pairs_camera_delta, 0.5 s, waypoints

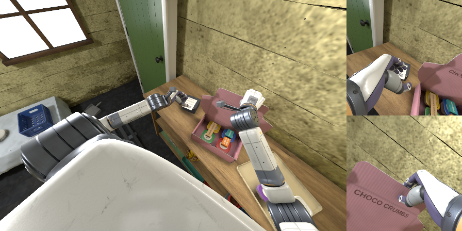R 365 -77 586, 38 3 93, 45 -88 -16, 11, tips 15 28 125, 21 54 126, 4 53 125, -13 51 122, -27 63 109. L 77 -86 702, 79 34 51, 3 81 -59, 42, tips 15 -19 124, 21 -75 126, 4 -75 125, -12 -76 122, -27 -78 109. Base. Head 36 54. Camera 754, 0 -58 -81

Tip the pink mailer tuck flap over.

R: position x=-2 y=+2 z=+1 rotation rx=+2.9 ry=+1.4 rz=-1.6 grip=-11 thumb thumb_x=+2 thumb_y=+20 thumb_z=-6 index index_x=-1 index_y=-9 index_z=-4 middle middle_x=+0 middle_y=-4 middle_z=-2 ring ring_x=+1 ring_y=-5 ring_z=-2 little little_x=+0 little_y=+0 little_z=+0 | L: position x=+0 y=+0 z=+0 grip=+1 thumb thumb_x=+0 thumb_y=+0 thumb_z=+0 index index_x=+0 index_y=+0 index_z=+0 middle middle_x=+0 middle_y=-1 middle_z=+0 ring ring_x=+0 ring_y=+0 ring_z=+0 little little_x=+0 little_y=+0 little_z=+0 | base forward=+0 left=+0 turn_left=+0.0
